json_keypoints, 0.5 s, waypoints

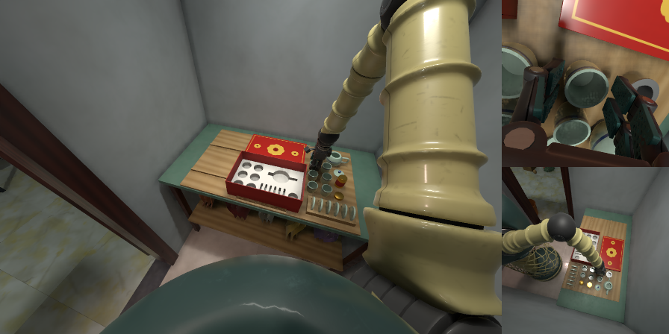R 682 -534 64, 18 -11 -98, 83 -52 21, 59. Base. Head -14 47. Camera 128 -21 733, 67 -17 -73, -25 -97 0
{"arm": {"points": [660.6, -520.8, 181.5, 648.7, -513.4, 55.9, 714.6, -554.6, 72.3]}, "base": [0.0, 0.0, 0.000], "head": [-0.249, 0.813]}

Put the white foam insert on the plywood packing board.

{"arm": {"points": [653.8, -514.4, 220.5, 641.5, -506.9, 94.9, 707.4, -548.1, 111.1]}, "head": [-0.246, 0.813]}
